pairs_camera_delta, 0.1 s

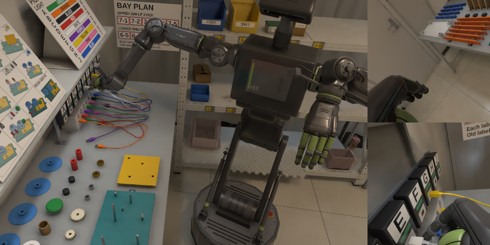R -461 -175 1455, -81 40 42, 9 -63 77, 0, tips 13 39 124, 16 59 126, 7 44 71, -10 40 63, -22 39 57. L 328 71 800, -6 80 60, 44 -52 73, 96, tips 15 12 123, 21 -106 124, 4 -106 125, -13 -107 122, -28 -104 102. Base. Camera 889, 6 -80 -60

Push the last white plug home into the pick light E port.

R: position x=-5 y=+0 z=+0 rotation rx=-0.2 ry=-0.8 rz=+0.1 grip=+1 thumb thumb_x=+3 thumb_y=+5 thumb_z=-1 index index_x=+1 index_y=-9 index_z=-3 middle middle_x=+0 middle_y=+0 middle_z=+0 ring ring_x=+0 ring_y=+0 ring_z=+0 little little_x=+1 little_y=+0 little_z=+1 | L: position x=-1 y=+0 z=+0 rotation rx=+0.0 ry=+0.0 rz=-0.1 | base forward=+0 left=+0 turn_left=+0.0
